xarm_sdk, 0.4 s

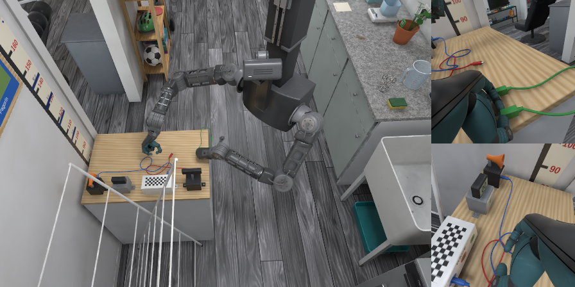R 595 -309 140, 1 46 -89, 61 -71 -35, 11, tips 17 28 107, 17 66 108, 6 43 74, -10 40 66. L 358 -174 2, -27 -19 -94, -59 81 1, 1, tips 18 -35 105, 19 -58 108, 6 -44 70, -10 -40 62. Base. Camera 975 535 1524, -39 -39 -83, -68 73 -2
right.set_servo_cartesian([594.8, -309.3, 140.3, -158.3, -16.8, 34.3])
right.set_gripper_position(98)
right.move_thumb(17.3, 28.4, 106.5)
right.move_index(17.3, 66.0, 107.9)
right.move_middle(5.9, 43.0, 73.8)
right.move_ring(-10.0, 40.1, 65.7)
left.set_servo_cartesian([358.4, -174.0, 2.4, 179.6, -19.6, -143.6])
left.set_gripper_position(6)
left.move_thumb(18.2, -35.0, 105.1)
left.move_index(19.1, -57.7, 108.1)
left.move_middle(6.2, -43.6, 70.4)
left.move_ring(-10.1, -39.9, 62.2)
base.move(0.0, 0.0, 0.0)

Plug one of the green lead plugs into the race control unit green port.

right.set_servo_cartesian([557.1, -306.4, 146.9, -145.7, -13.3, 34.3])
right.set_gripper_position(146)
right.move_thumb(17.3, 24.5, 106.5)
right.move_index(17.3, 69.8, 107.9)
right.move_middle(5.8, 43.5, 73.5)
right.move_ring(-10.0, 40.4, 65.7)
left.set_servo_cartesian([359.2, -174.7, 31.5, 179.8, -19.8, -143.6])
left.set_gripper_position(0)
left.move_thumb(20.1, -52.7, 95.1)
left.move_index(22.7, -39.6, 95.9)
left.move_middle(6.3, -43.6, 65.9)
left.move_ring(-10.1, -40.4, 57.9)
